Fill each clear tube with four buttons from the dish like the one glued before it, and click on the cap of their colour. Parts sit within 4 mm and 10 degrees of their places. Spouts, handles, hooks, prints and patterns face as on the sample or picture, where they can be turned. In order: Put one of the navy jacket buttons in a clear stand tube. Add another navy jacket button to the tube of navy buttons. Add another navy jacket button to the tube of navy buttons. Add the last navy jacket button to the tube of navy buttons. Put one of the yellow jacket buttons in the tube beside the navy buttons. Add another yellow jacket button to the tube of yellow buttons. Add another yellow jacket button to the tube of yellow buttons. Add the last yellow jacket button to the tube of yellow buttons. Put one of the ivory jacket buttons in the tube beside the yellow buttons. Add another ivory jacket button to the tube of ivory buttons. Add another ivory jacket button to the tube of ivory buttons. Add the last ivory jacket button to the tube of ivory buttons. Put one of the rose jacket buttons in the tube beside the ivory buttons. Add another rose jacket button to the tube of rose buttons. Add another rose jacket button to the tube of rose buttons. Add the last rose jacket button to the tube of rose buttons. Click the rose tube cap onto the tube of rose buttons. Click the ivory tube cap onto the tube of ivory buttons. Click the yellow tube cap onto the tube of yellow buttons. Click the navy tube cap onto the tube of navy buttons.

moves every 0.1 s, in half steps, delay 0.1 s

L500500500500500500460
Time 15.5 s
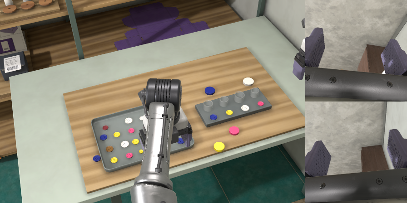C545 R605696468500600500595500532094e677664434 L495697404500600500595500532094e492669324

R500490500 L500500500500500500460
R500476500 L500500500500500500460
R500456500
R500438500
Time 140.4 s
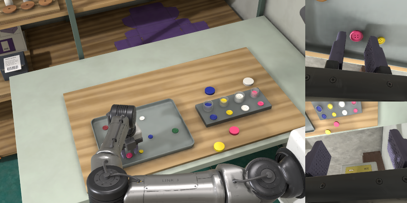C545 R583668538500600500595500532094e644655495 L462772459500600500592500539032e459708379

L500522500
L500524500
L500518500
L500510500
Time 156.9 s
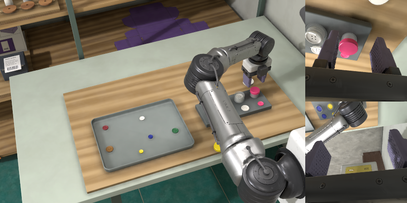C545 R583668538500600500595500532094e644655495 L581762531500600500592500538052e525700474

L498530573
L499542549
L498542526e536526507
L499532510
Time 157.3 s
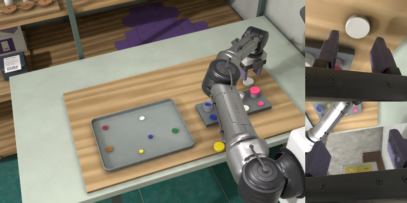C545 R583668538500600500595500532094e644655495 L581769547500600499592500538052e539709478

L499516503
hold
L500502500
hold
hold
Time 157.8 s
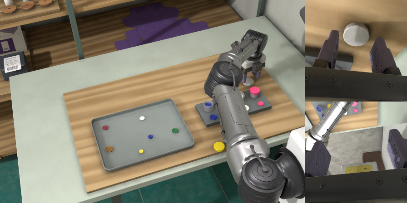C545 R583668538500600500595500532094e644656495 L581772548500600500592500538052e541711478

L500512500
L500524500
L500528500
L500524500
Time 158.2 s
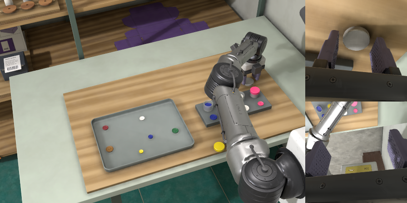C545 R583668538500600500595500532094e644656495 L581776548500600500592500538052e542713478

L500516500
hold
L500500500
L500500500500500500460
L500500500500500500460
L500500500500500500460
hold
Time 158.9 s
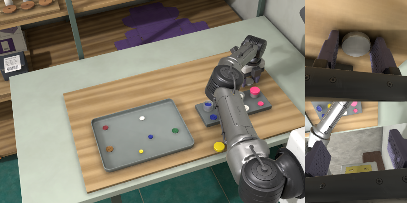C545 R583668538500600500595500532094e644656495 L581778548500600500592500538052e542715478

hold
L500498500500500500460
L500498500500500500490
L500500500500500500490
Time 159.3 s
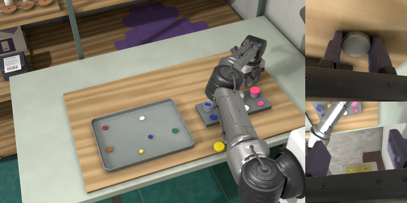C545 R583668538500600500595500532094e644656495 L581778548500600500592500538043e542715478

L499500498500500500490
hold
hold
hold
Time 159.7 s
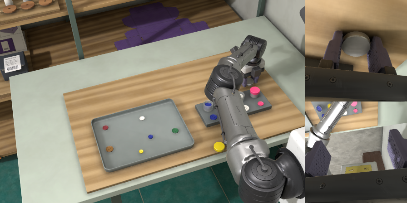C545 R583668538500600500595500532094e644656495 L581778548500600500592500538042e542715478

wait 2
L500482500
L499462498
L491440487
L483428468e446442490
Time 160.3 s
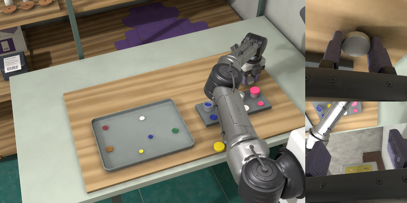C545 R583668538500600500595500532094e644656495 L581774548500600500592500538042e541712478

L468438440e417436480
L459462419
L455484410
L457496413
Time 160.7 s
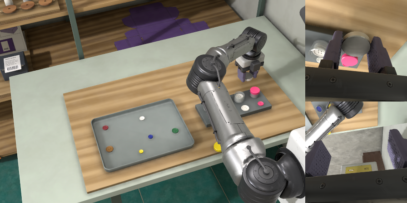C545 R583668538500600500595500532094e644656495 L576763539499600501592500538042e524700474

L464506428
L474510446
L485514467e474496486
L493516486e488500493
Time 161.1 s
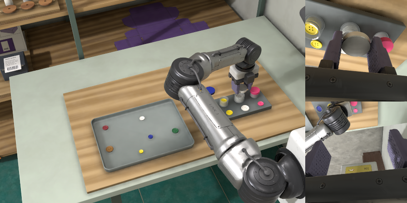C545 R583668538500600500595500532094e644656495 L568762522500600501592500538042e509697467

L497514495e497504499
L499512498
hold
hold
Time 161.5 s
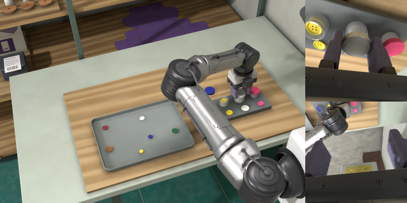C545 R583668538500600500595500532094e644655495 L566765518500600500592500538042e507697466

hold
L501500502
L501502502
L501506502
L500508500
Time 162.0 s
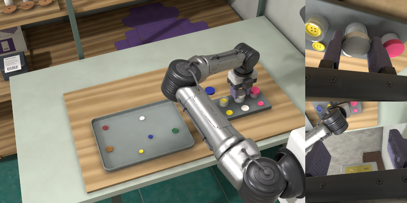C545 R583668538500600500595500532094e644655495 L566766519500600500592500538042e507698466

hold
hold
L500502500
hold
hold
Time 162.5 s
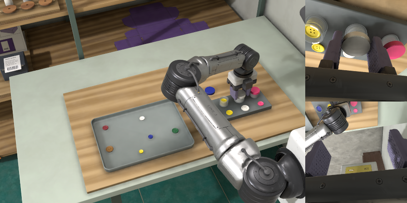C545 R583668538500600500595500532094e644655495 L566767519500600500592500538042e507698466

L500504500
L500508500
L500512500
L500516500
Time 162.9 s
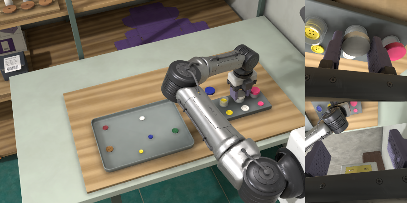C545 R583668538500600500595500532094e644655495 L566767519500600500592500538042e508699466

L502520499
L502524499
hold
L500524500
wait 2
L500514500
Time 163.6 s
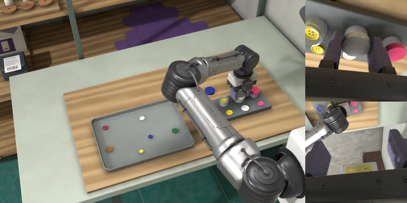C545 R583668538500600500595500532094e644655495 L566768519500600500592500538042e508699466

L500504500
L500500500
L500496500
hold
hold
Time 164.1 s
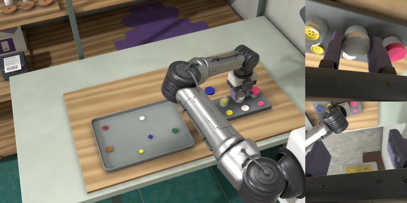C545 R583668538500600500595500532094e644656495 L566768519500600500592500538042e507699466

L500500500
hold
hold
hold
L500500500500500500510
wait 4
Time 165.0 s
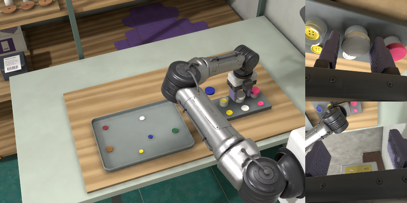C545 R583668538500600500595500532094e644655495 L566768519500600500592500538052e507699466

hold
L500480500500500500495
L498464494
L482470466
L466486434
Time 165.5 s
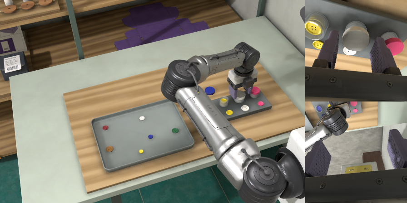C545 R583668538500600500595500532094e644655495 L566764518500600500592500538052e507697466

L457496413
L456502404e433484446
L456504404e435486442
L456504404e439490440
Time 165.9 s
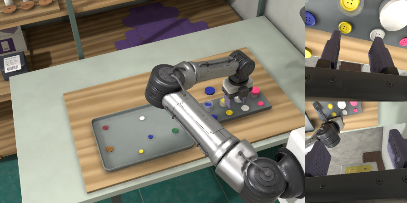C545 R583668538500600500595500532094e644655495 L558762501500600501592500538047e494694456

L454504406
L454506406
L457514409
L462520417
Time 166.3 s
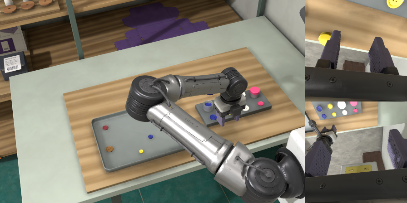C545 R583668538500600500595500532094e644655495 L548763481500600501592500538047e480693442

L470530436
L480536458
L491532479
L497526492e498508501
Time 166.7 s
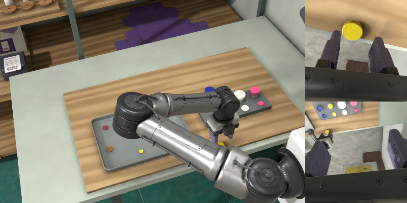C545 R583668538500600500595500532094e644655495 L542769466500600501592500538047e472697432

L500514500
hold
hold
hold
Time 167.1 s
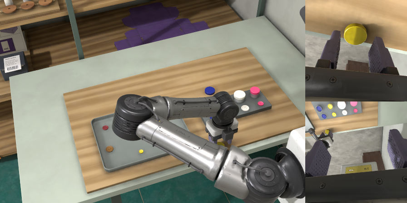C545 R583668538500600500595500532094e644655495 L541772465500600500592500538047e472698432

L500514500
L497528499
L499530498
L500522500
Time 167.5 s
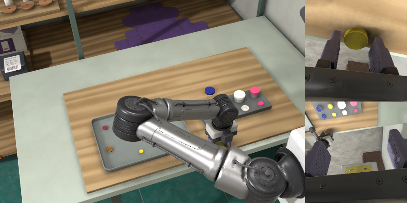C545 R583668538500600500595500532094e644655495 L541775465500600500592500538047e472700432

L500512500
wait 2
L500500500500500500460
L500500500500500500460
L500500500500500500460
hold
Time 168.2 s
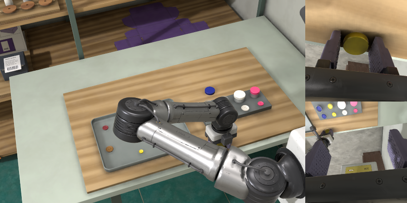C545 R583668538500600500595500532094e644655495 L541778465500600500592500538047e472702433

hold
L500500500500500500460
hold
hold
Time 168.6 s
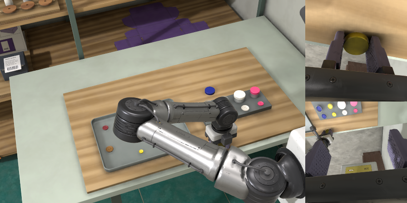C545 R583668538500600500595500532094e644655495 L541778465500600500592500538037e472702433

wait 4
L500480500
L501458504
L504440524
L510430548
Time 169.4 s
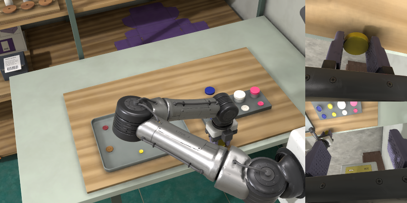C545 R583668538500600500595500532094e644655495 L541774466500600500592500538037e472700432

L516442576e530462535
L520464595e540474550
L522480605e546490558
L523492607e550500561
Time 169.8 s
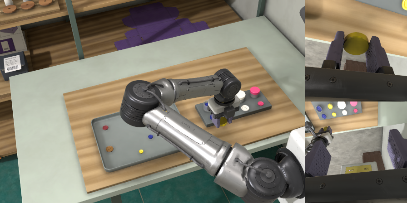C545 R583668538500600500595500532094e644655495 L545762484500600500592500538037e478692439

L522500605e551506560
L520502599e551512555
L516506583e544514545
L513512563e535514535
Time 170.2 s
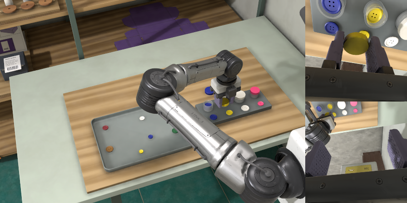C545 R583668538500600500595500532094e644655495 L549761503500600499592500538037e489693452

L506516539e522514522
L502518521e514512514
L500516507
L499510503
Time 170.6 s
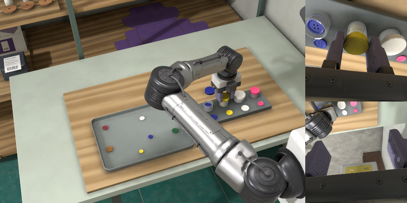C545 R583668538500600500595500532094e644656495 L551764513500600500592500538037e495696457

L500506500
hold
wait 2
L500502500
L501504502
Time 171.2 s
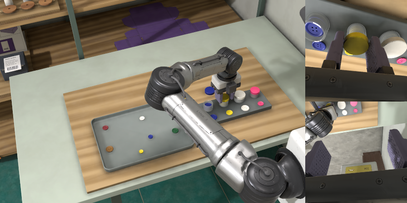C545 R583668538500600500595500532094e644656495 L551765513500600500592500538037e495697458

L501506502
L500508500
hold
hold
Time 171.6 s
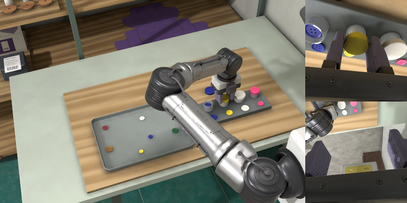C545 R583668538500600500595500532094e644656495 L551766514500600500592500538037e495698458

L500500500
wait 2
L500504500
L500508500
L500512500
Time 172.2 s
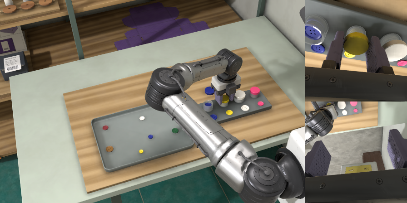C545 R583668538500600500595500532094e644656495 L551767513500600500592500538037e495698458

L500516500
L500522500
L500526500
hold
L500524500
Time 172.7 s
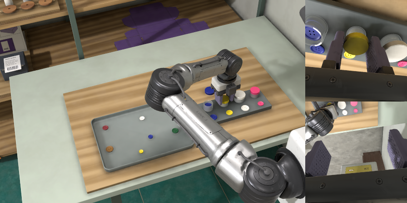C545 R582668538500600500595500532094e644655495 L551768513500600500592500538038e495699458

hold
L500524500
L500522500
L500514500
L500504500
L500500500
L500496500
